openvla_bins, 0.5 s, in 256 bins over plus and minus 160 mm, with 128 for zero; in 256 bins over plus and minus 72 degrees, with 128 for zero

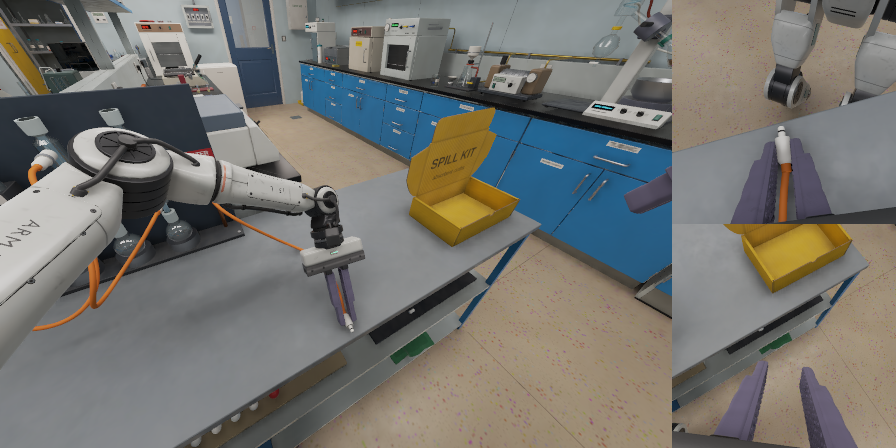R 354 -25 242, 7 43 90, 98 11 -13, 36. L 23 204 507, 22 97 11, -93 24 -29, 15. Base. Head 10 40. Camera 499, 0 -77 -64

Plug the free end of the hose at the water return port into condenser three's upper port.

128 128 128 128 128 128 72 87 103 82 127 155 151 0 128 128 128 128 128
